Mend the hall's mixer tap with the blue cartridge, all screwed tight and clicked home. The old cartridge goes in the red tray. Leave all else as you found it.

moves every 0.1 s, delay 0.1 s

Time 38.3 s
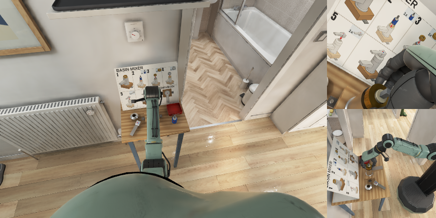C553 R480693401501600499477501597042t520525649i531586650m508586649r487550570e494655289

R500499501500467501500t499514497i499494499m500495499
R500499501500466501500t499511498i499496499m500496499r500501498
R501500501500466501500t499508498i500497499m500497499
R501499501500465501500t499508499
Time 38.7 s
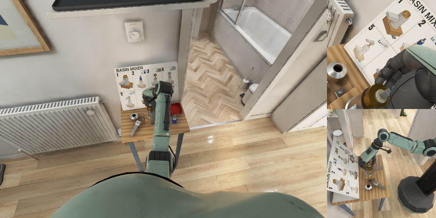C553 R480693401501600500433501574042t520525649i531586650m508587650r487551568e499650297

R500499501499464501500
R500499501499464501500t499512498i499495499m500495499
R500499501500467501500t499506499i499497500m500497500
R500499501500471501500t500500499i500501500m500501500
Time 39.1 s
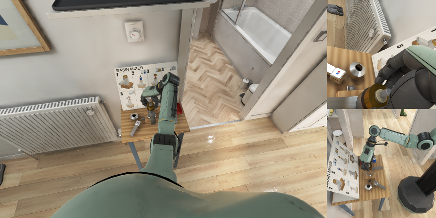C553 R480693401500600500404500529042t520525649i531586650m508586650r487551568e503639311

Rt500499500
R500499501499506500500i500501500m500501500
R500500500499523500500t499499500i500501500m500501500
R500500498500532500500i500501500m500502500
